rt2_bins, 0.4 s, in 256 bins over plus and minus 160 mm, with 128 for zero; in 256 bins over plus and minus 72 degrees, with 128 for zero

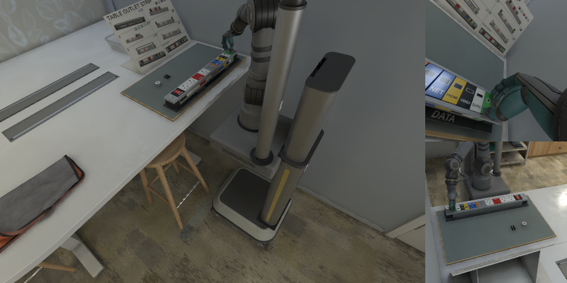R 370 -258 1079, 1 0 -100, 94 -34 1, 29, tips 13 18 105, 18 60 105, 3 60 105. Base. Camera -219 618 1607, 42 -48 -77, -80 -59 -6

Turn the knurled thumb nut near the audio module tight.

0 120 88 128 128 129 128 161 128 128 128 128 128 128 128 128 128 128 128 128
